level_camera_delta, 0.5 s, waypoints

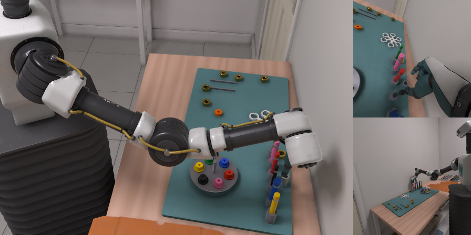R 320 872 709, -12 99 8, 60 1 80, 25, tips 15 19 124, 15 74 125, 6 44 74, -10 40 66, -21 39 60. Base. Camera 970, 0 69 72, 100 0 0

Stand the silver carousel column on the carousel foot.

R500519499500500499499t500500500i500499500m500500500r500500500l500500500 B500500500
